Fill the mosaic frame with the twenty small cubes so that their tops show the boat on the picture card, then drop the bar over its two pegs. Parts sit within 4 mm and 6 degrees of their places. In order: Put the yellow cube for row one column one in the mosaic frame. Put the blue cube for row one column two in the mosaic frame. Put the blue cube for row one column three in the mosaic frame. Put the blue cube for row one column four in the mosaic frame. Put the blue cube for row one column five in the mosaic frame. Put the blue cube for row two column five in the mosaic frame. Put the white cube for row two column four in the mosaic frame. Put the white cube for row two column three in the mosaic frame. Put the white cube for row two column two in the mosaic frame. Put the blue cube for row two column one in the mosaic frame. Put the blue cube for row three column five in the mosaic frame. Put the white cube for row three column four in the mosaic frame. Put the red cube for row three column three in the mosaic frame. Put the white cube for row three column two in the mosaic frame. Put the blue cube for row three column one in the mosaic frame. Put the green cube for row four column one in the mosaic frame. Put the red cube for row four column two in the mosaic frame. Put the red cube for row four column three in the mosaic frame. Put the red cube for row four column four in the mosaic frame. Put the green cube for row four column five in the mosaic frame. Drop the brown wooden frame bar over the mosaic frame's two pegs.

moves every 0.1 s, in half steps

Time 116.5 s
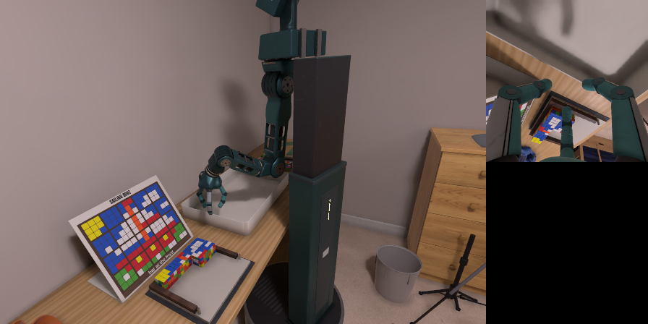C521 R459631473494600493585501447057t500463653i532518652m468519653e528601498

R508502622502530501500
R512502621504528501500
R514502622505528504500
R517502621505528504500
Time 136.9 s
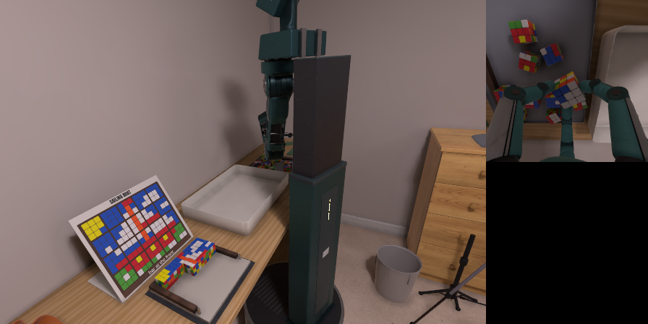C521 R543625598503600498416501446045t500470652i526515652m473516652e532597531

R400502424499462502500
R401502421499462502500
R404502417499460502500
R409502415499458502500
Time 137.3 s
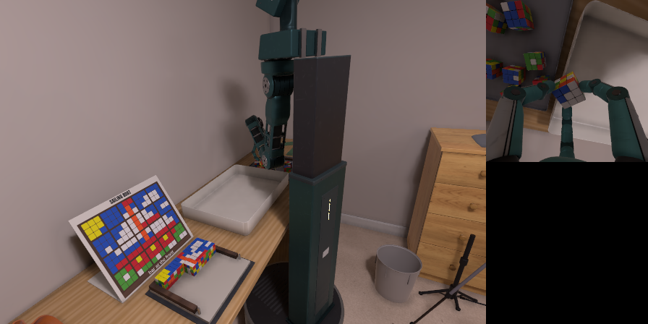C521 R521625581503600500435502424045t500470652i526515652m473516652e530600515

R411502409499458504500
R414502406501456504500
R417502405501456504500
R420502401499454504500
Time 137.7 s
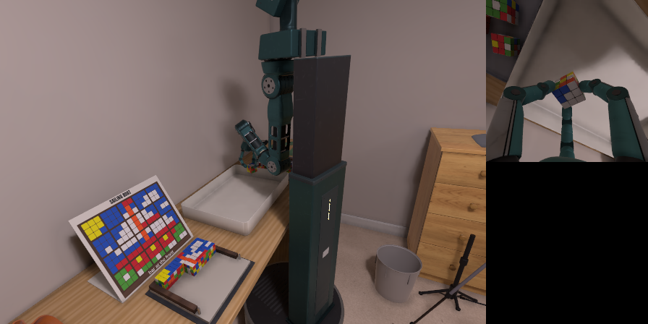C521 R503625561501600501463502407045t500470652i526515652m473516652e535601503

R424502401497452503500
R427502397497452503500
R428500396497452503500
R429500394497452503500m516489493
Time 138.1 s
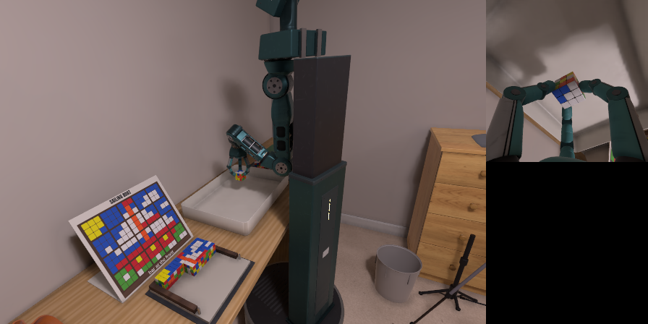C521 R487625539500600501497501400045t500470652i526515652m473516652e540601501

R429502392497454503500m516489493
R434502391497456501500m516489493
R436502390496456499500m515489493
R439500386496458499500m515489493
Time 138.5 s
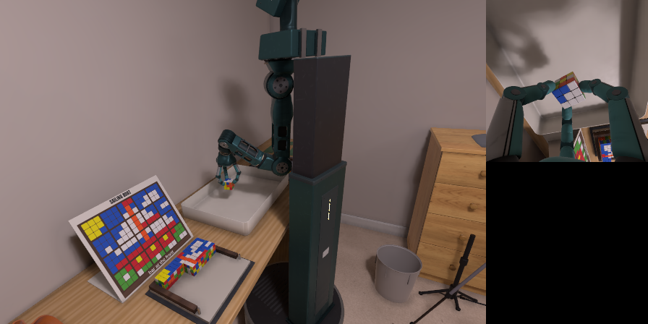C521 R473625515500600500531500405045t500470652i526515652m473516652e535601503

R444500384498460499500m515489493
R449502381498462499500m515489494
R452502380498464499500m515489494
R456500379498464499500m515489494
